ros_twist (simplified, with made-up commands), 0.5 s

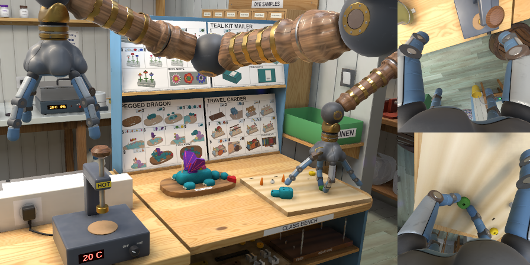R 328 -487 895, 0 0 -100, 60 -80 0, 28, tips 0 -23 179, 140 0 162, 0 25 179, -139 0 164. L 675 449 1257, 0 0 -100, 0 -100 0, 195, tips 0 110 179, 110 0 179, 0 -110 179, -110 0 179. Base. Camera -66 1056 1490, 51 -82 -26, -84 -54 4

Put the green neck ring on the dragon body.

right_twist: {linear: {x: 0.051, y: 0.034, z: 0.083}, angular: {x: 0.00, y: 0.00, z: 0.05}}
right_gripper: {position: 0.025}
right_thumb: {thumb_x: 0.000, thumb_y: 0.000, thumb_z: 0.000}
right_index: {index_x: 0.000, index_y: 0.000, index_z: 0.000}
right_middle: {middle_x: 0.000, middle_y: 0.000, middle_z: 0.000}
right_ring: {ring_x: 0.000, ring_y: 0.000, ring_z: 0.000}
left_twist: {linear: {x: -0.001, y: 0.000, z: 0.000}, angular: {x: 0.00, y: 0.00, z: 0.00}}
left_gripper: {position: 0.195}
left_thumb: {thumb_x: 0.000, thumb_y: 0.000, thumb_z: 0.000}
left_index: {index_x: 0.000, index_y: 0.000, index_z: 0.000}
left_middle: {middle_x: 0.000, middle_y: 0.000, middle_z: 0.000}
left_ring: {ring_x: 0.000, ring_y: 0.000, ring_z: 0.000}
cmd_vel: {linear: {x: 0.000, y: 0.000}, angular: {z: 0.000}}
